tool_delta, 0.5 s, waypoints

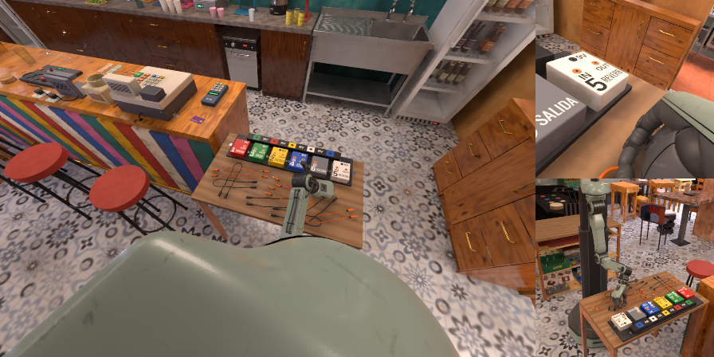R 266 810 463, 2 94 33, 100 1 -9, 0, tips 23 47 129, 26 63 132, 8 54 76, -14 51 67. Base. Head 38 57. Camera 817, 0 83 55, 100 0 0

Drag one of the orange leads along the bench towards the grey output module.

R498508508499501500500t500504498i500495497m500500500r500500501 B500500500 E499500
